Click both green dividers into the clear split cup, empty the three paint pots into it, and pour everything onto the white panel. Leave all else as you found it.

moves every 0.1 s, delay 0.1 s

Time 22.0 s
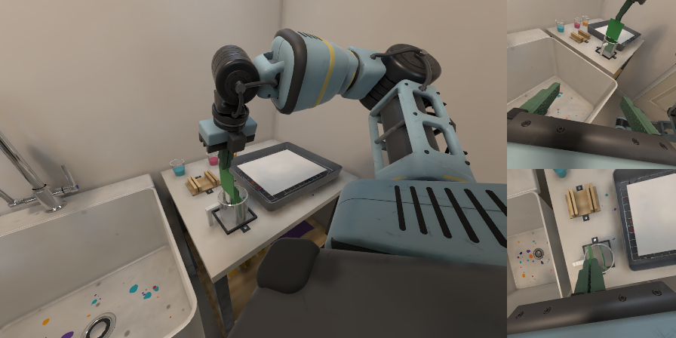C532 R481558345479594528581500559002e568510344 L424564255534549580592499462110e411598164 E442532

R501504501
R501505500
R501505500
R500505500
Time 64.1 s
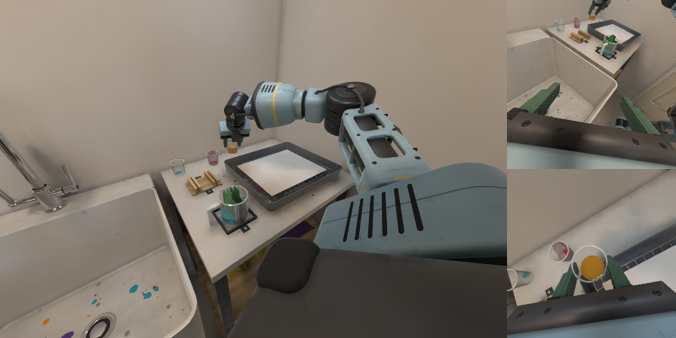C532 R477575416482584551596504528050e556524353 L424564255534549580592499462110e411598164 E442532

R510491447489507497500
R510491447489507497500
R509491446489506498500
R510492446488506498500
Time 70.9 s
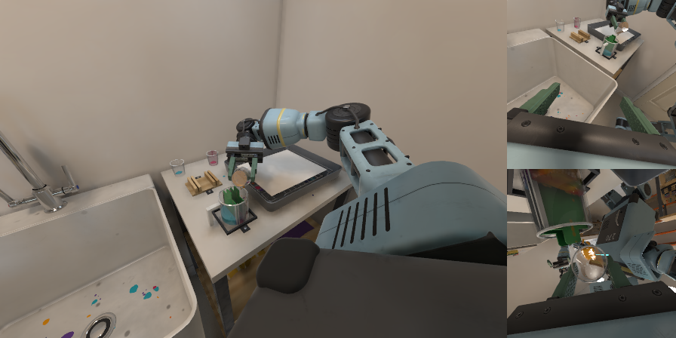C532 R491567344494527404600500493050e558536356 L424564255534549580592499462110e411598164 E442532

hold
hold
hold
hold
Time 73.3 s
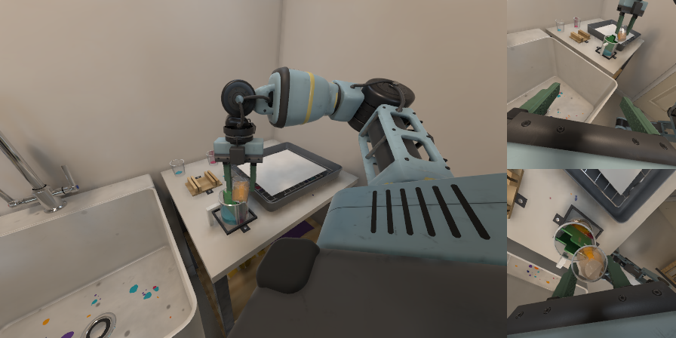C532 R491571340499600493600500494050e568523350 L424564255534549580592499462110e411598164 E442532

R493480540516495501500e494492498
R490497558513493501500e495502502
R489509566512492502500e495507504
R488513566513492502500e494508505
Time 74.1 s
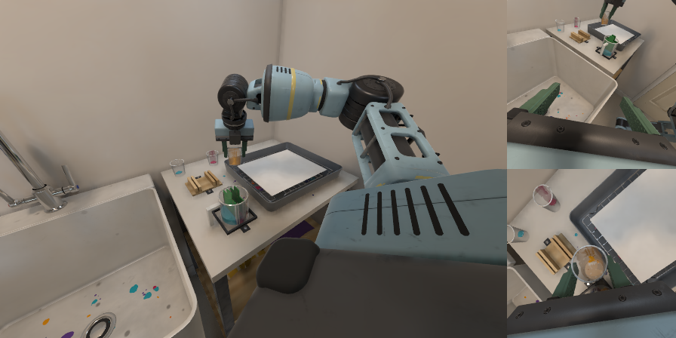C532 R482570387491594534599504515050e563521351 L424564255534549580592499462110e411598164 E442532

R488513567513492503500
R488513566514492502500
R488513566514491502500
R488513565514491503500
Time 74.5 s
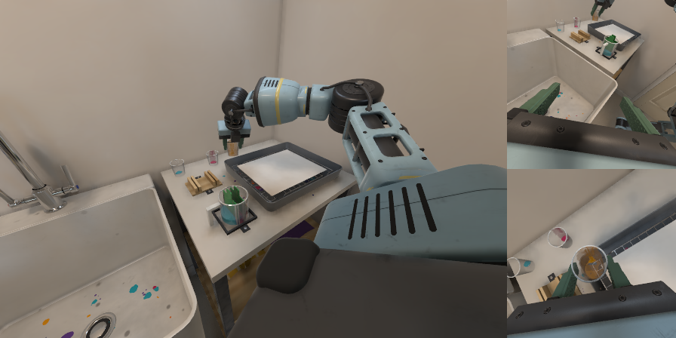C532 R477575415483585550596503527050e556523353 L424564255534549580592499462110e411598164 E442532

R489516560513492503500
R490519553511494503500
R493523541509495502500
R495526529507496501500
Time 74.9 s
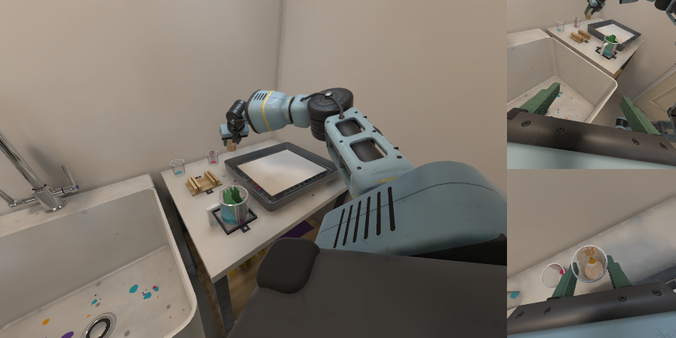C532 R472581439474575561593501538050e545528355 L424564255534549580592499462110e411598164 E442532

R498527516e491520503
R499525507e495516502
R501520503501500501500e498508501
R500512501e500504500
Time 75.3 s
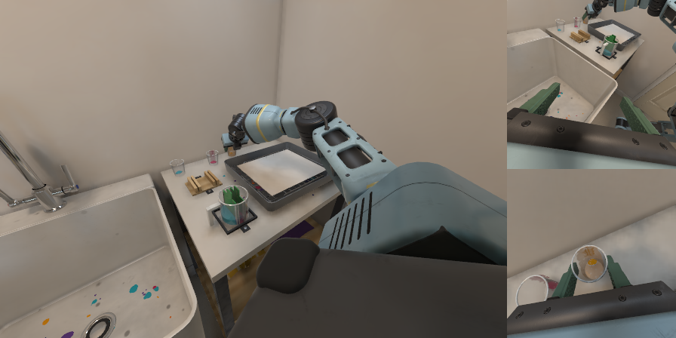C532 R471593445472572564592500540050e540536357 L424564255534549580592499462110e411598164 E442532

R500507499e500503501
R500502500500500500518
R500500500
hold
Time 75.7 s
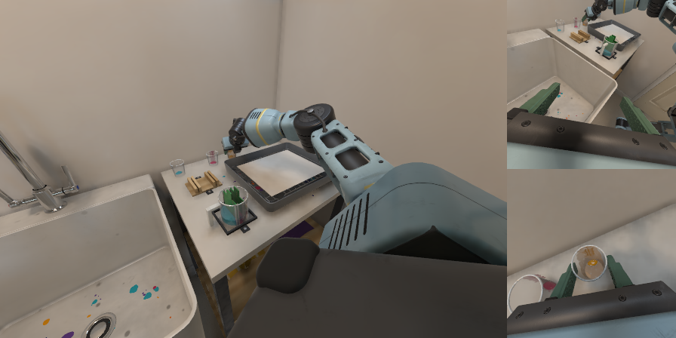C532 R471595445472572564592500540061e540537357 L424564255534549580592499462110e411598164 E442532

hold
hold
hold
hold
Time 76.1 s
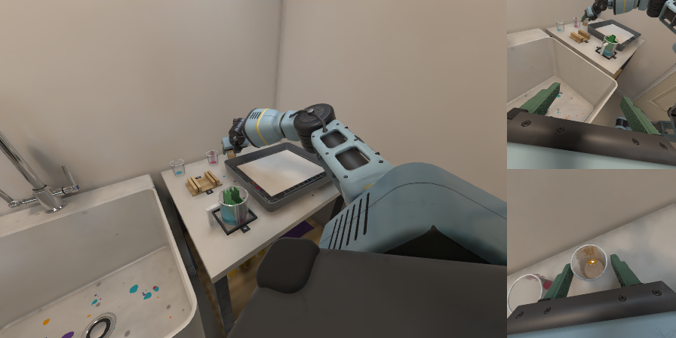C532 R471595445472572564591500540068e540537357 L424564255534549580592499462110e411598164 E442532

hold
hold
R502493497
R504484492
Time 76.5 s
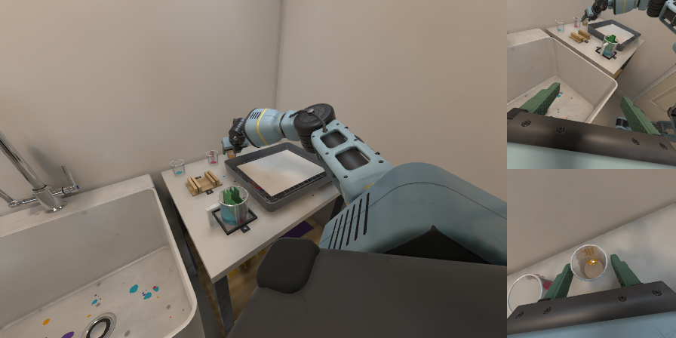C532 R471595445472572564591500540068e540537357 L424564255534549580592499462110e411598164 E442532

R506473482499498500500
R507468473499496500536
R509468462500492500500
R510472452500487500500
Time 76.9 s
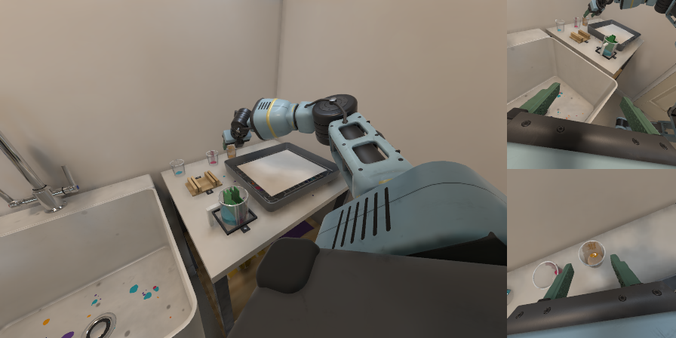C532 R474581433468572562589500546082e555531355 L424564255534549580592499462110e411598164 E442532

R510479445499483499500
R508485441499480499500
R507489439499479500500
R508491439499478500500
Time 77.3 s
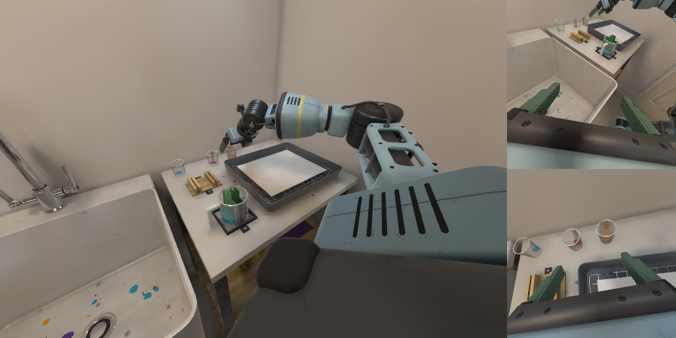C532 R479574409453572551573500568104e576538352 L424564255534549580592499462110e411598164 E442532

R508491438499478500500
R508491438499478499500
R509491438499478499500
R509491437499478500500
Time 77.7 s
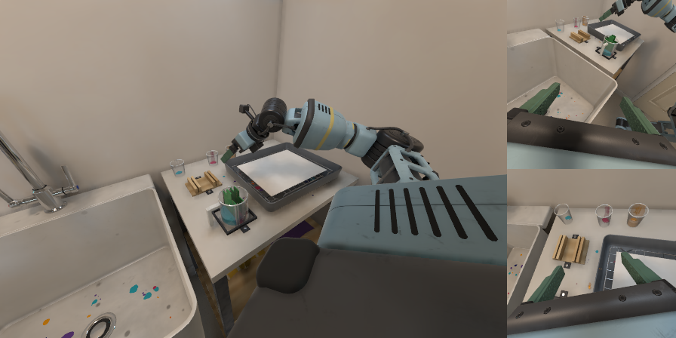C532 R482570383440572534548499588104e587553348 L424564255534549580592499462110e411598164 E442532

R509491438499478500500
R510493439499478499500e509519492
R509498445499480499500
R508504453499484499500
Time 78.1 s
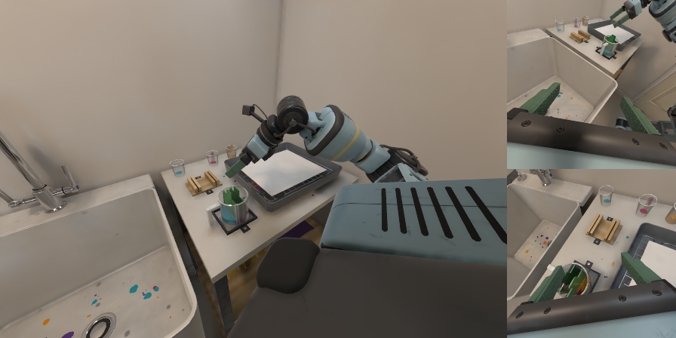C532 R487567357433573514520499598104e591563344 L424564255534549580592499462110e411598164 E442532

R506512465499488500500
R504520476499491500500
R502522487
R501518495
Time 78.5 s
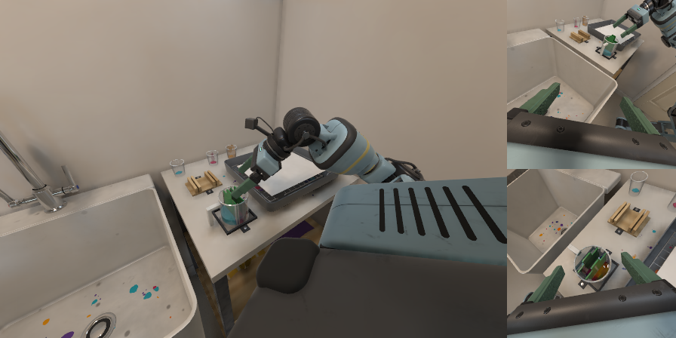C532 R488573347432573505507500600104e593569341 L424564255534549580592499462110e411598164 E442532

R500511499
R500504500
R500500501500499500500
hold
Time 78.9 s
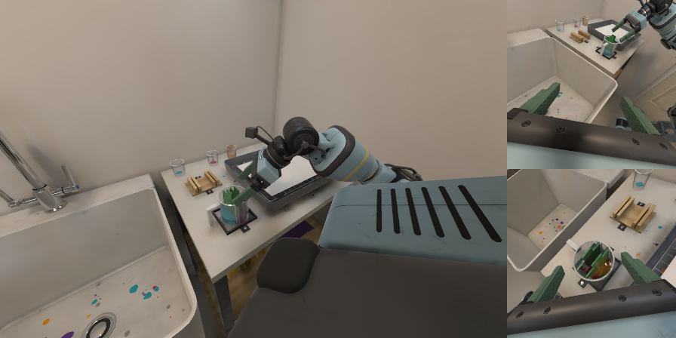C532 R489577346432573504506500600104e594572339 L424564255534549580592499462110e411598164 E442532

R500500500
R500501500
R499508500
R498515501
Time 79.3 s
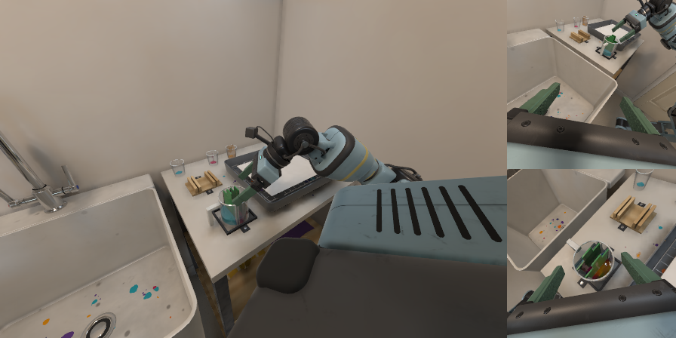C532 R488577346432573504506500600104e594572339 L424564255534549580592499462110e411598164 E442532

R497521501
R496524501500501500497
R495524501
R494522501500500500500
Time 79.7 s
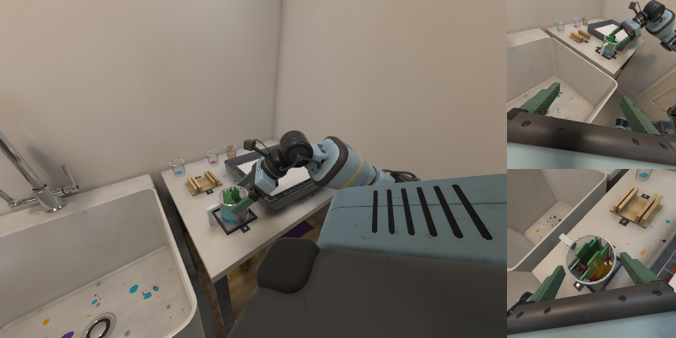C532 R487586347432573505507500600101e596575338 L424564255534549580592499462110e411598164 E442532

R493518501e500494502
R493514501
R493511500
R493508500
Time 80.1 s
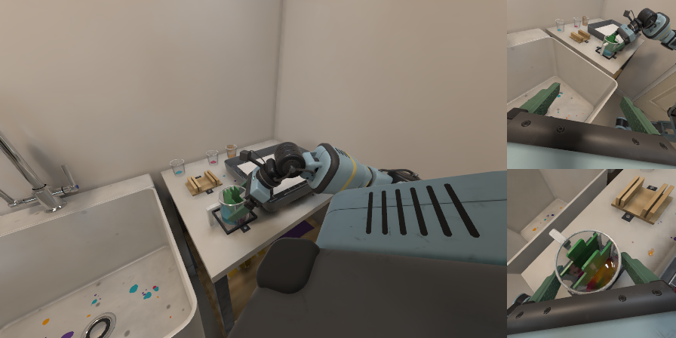C532 R484594347432573504506500600101e596573338 L424564255534549580592499462110e411598164 E442532

R495505500
hold
hold
R500499500500500500480
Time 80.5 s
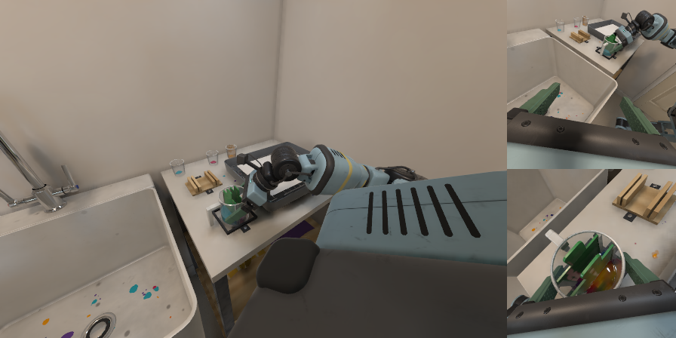C532 R482595347432573504506500600101e595572339 L424564255534549580592499462110e411598164 E442532

hold
R500500500
hold
hold
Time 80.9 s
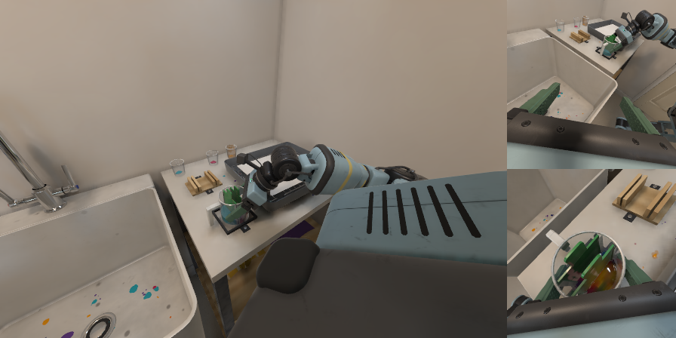C532 R482595347432573504506500600088e595571339 L424564255534549580592499462110e411598164 E442532

hold
R500491500500500500504
R501480501
R503466504501498499500
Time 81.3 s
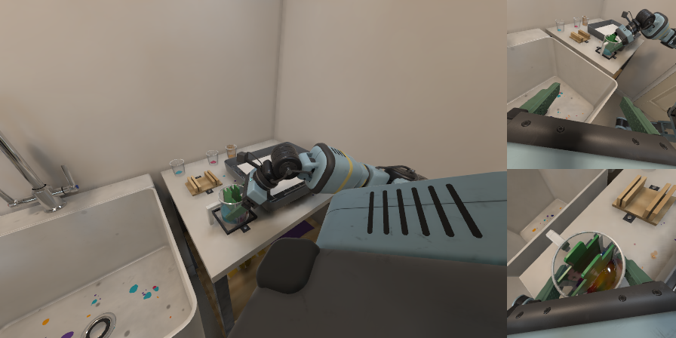C532 R482591347432573504506500600088e594571340 L424564255534549580592499462110e411598164 E442532

R507459509501495497500
R514464518502491494500
R520475525503487492500
R523486528503485491500
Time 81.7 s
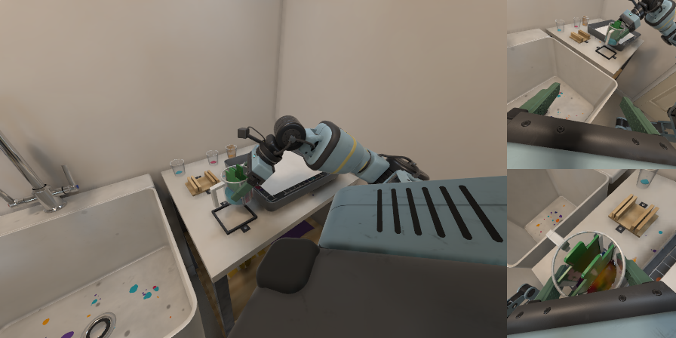C532 R488577354438579498494497600088e592565343 L424564255534549580592499462110e411598164 E442532

R524493529503484490500
R524498530503484490500
R524500530504484491500
R525501530504484490500
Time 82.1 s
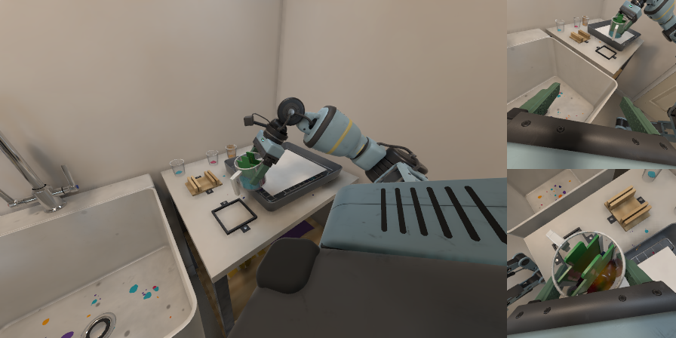C532 R497576365450586490473496596088e590561345 L424564255534549580592499462110e411598164 E442532

R525501529504485490500
R525501530504485490500
R525501530503485490500
R526500531503485490500
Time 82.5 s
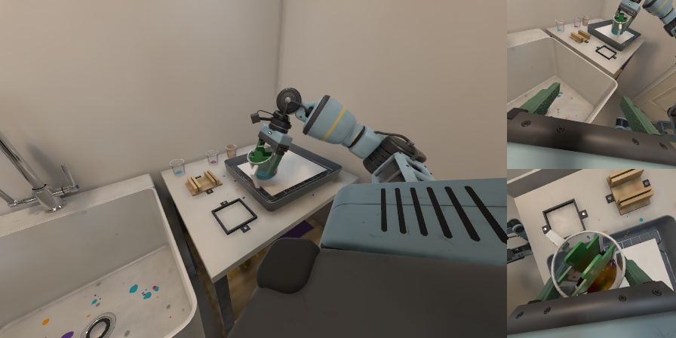C532 R509576379468594484448497586088e587552348 L424564255534549580592499462110e411598164 E442532

R525500531504485490500
R525500531504484490500
R526500531504484489500
R526500531504485489500
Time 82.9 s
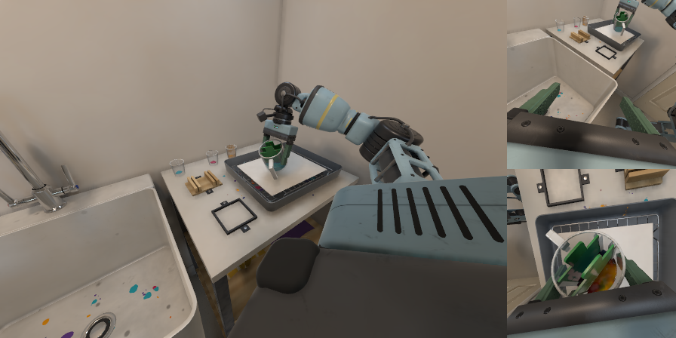C532 R518576391484597484432501573088e583545349 L424564255534549580592499462110e411598164 E442532

R525500531504485490500
R526500532504485490500
R526499532504485490500e482487505
R525499531504485490500e481489505
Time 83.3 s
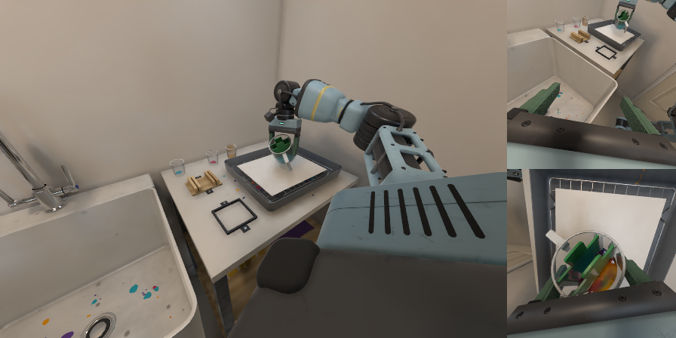C532 R531576405503599488417509554088e575535352 L424564255534549580592499462110e411598164 E442532

R524500530504485490500
R519499525504488492500
R513499517503492494500
R507500509
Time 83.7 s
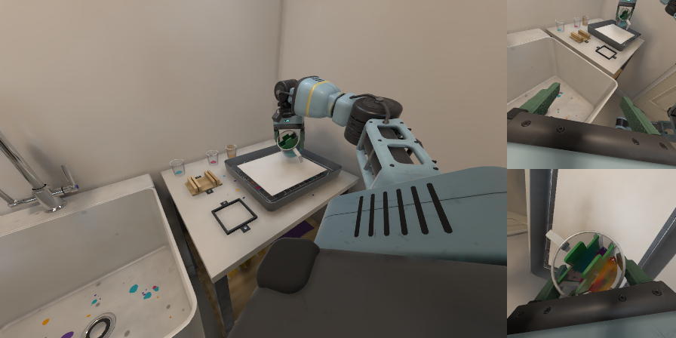C532 R539576416516598494410517539088e568531353 L424564255534549580592499462110e411598164 E442532

hold
hold
R500499500
hold
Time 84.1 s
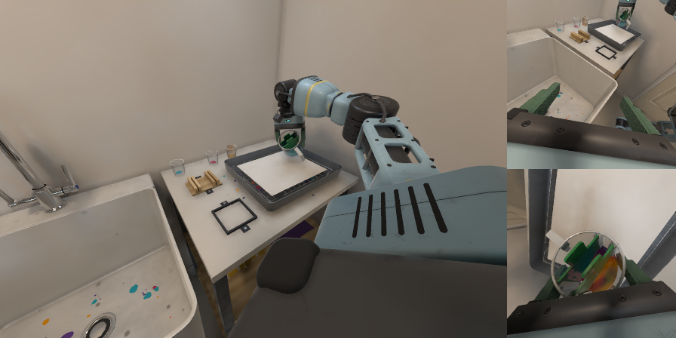C532 R539576417517598495410518539088e568531353 L424564255534549580592499462110e411598164 E442532

hold
hold
hold
hold
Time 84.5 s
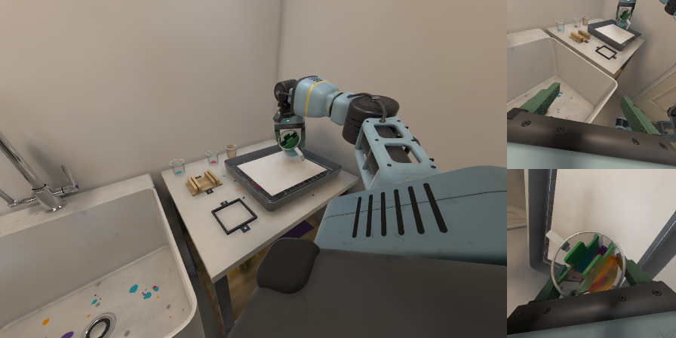C532 R539576417517598495410518539088e568531353 L424564255534549580592499462110e411598164 E442532

R500499500500499500500
hold
hold
R500499500503500497500
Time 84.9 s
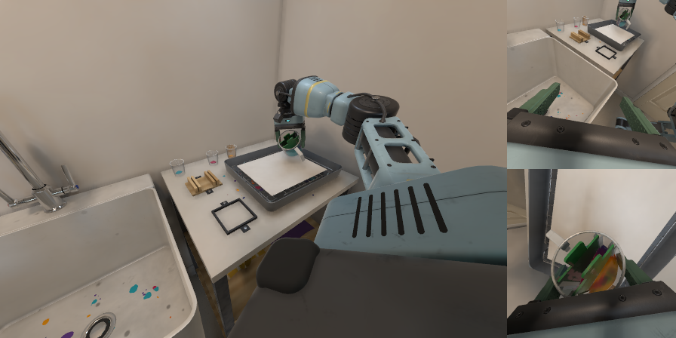C532 R539576417517598495409518538088e568531353 L424564255534549580592499462110e411598164 E442532

R500500500507500495500
R500500500510500493500
R501500500512500492500
R500500500513500492500
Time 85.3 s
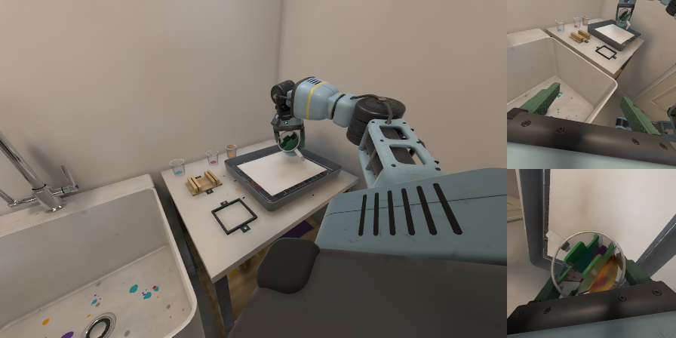C532 R539577417527596508411521541088e572532352 L424564255534549580592499462110e411598164 E442532

R500500500512500492500
R500500500511500492500
R500501499510500493500
R500501499510500493500
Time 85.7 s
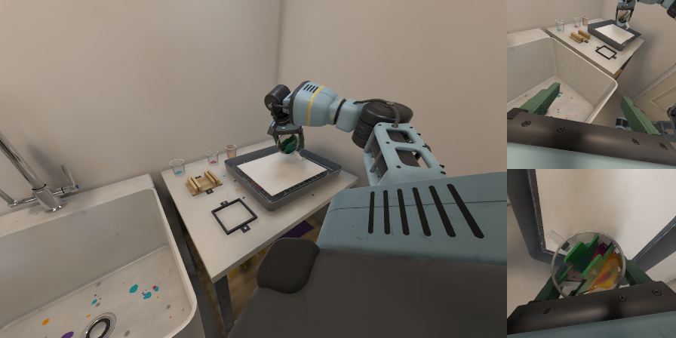C532 R539577417536590523414524545088e575534351 L424564255534549580592499462110e411598164 E442532

R499500499510500493500
R499500498509500494500
R499499498508500494500
R499498498508500494500
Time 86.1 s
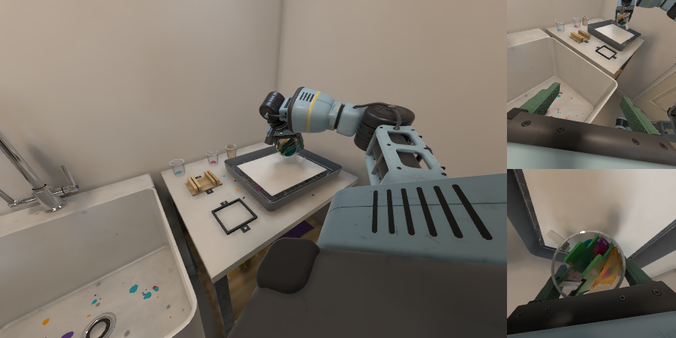C532 R539577416544582535416525548088e576535351 L424564255534549580592499462110e411598164 E442532

R499497498509500494500
R499496498509500494500
R499496498508500494500
R498496498508500495500e499503501
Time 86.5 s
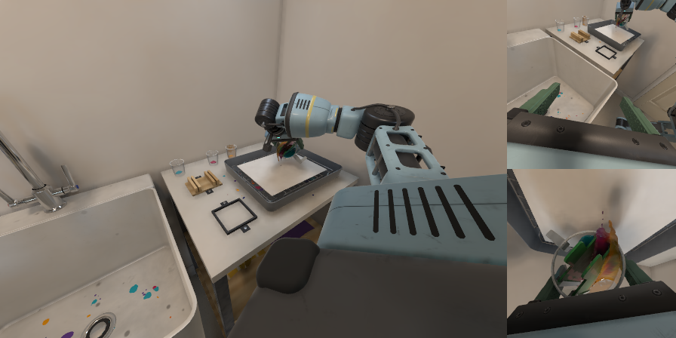C532 R539576416552572546419526552088e576535351 L424564255534549580592499462110e411598164 E442532

R498495498509500495500
R499495497509500494500
R498495497509499493500
R498495497508500494500
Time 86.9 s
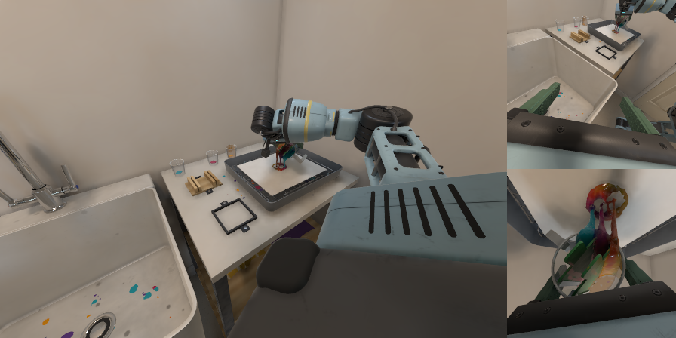C532 R538574415558560555421526555088e576536351 L424564255534549580592499462110e411598164 E442532

R498495497509500494500
R497495496510500493500e493488500
R497495496510500493500e490484500
R497493495511500493500e486481500
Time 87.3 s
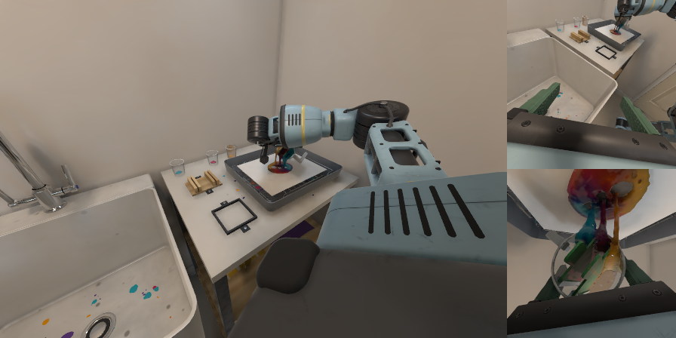C532 R537573413562548562423525558088e574534352 L424564255534549580592499462110e411598164 E442532

R497494495512500492500e485479499
R497494494513500491500e481481500
R496495494512500491500e478482500
R497496495510500493500e480486500
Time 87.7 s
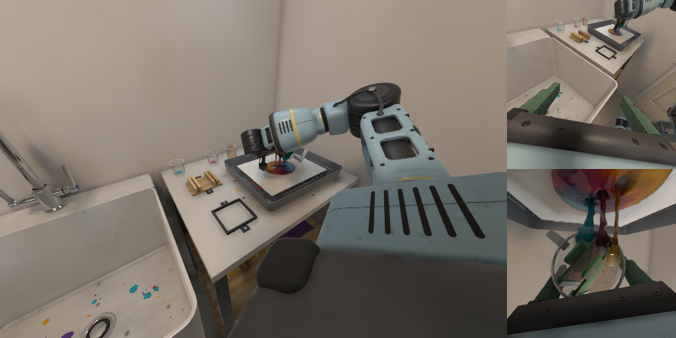C532 R536570411567528569426523563088e567526352 L424564255534549580592499462110e411598164 E442532

R497497496508500495500e484490500
R499498498504500497500e490495500
hold
R500499500500500500500
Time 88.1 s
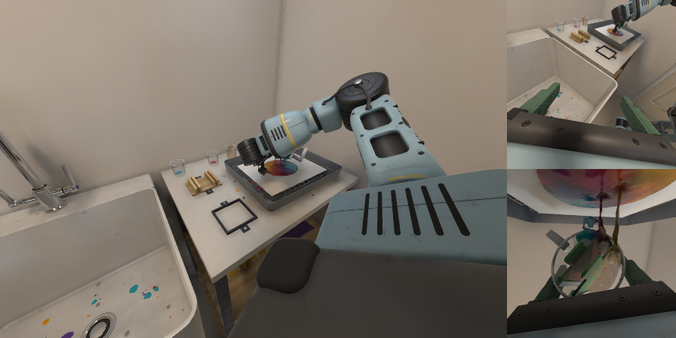C532 R535569410568517571427522565088e561521351 L424564255534549580592499462110e411598164 E442532

hold
hold
hold
hold
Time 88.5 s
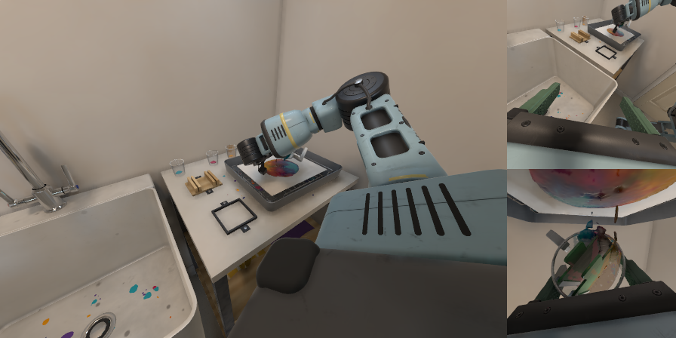C532 R534569410568517571427522565088e561521351 L424564255534549580592499462110e411598164 E442532

hold
hold
hold
hold
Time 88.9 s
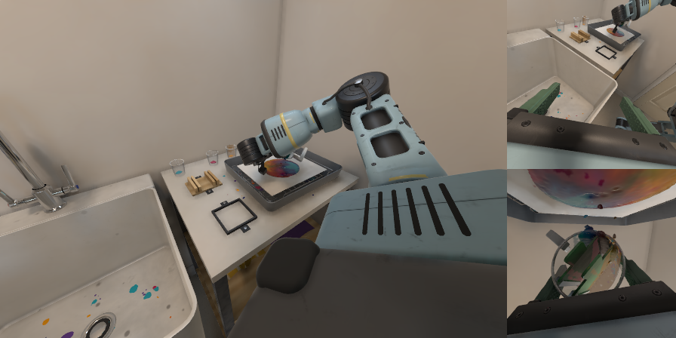C532 R534569410568517571427522565088e561521351 L424564255534549580592499462110e411598164 E442532

hold
hold
hold
hold
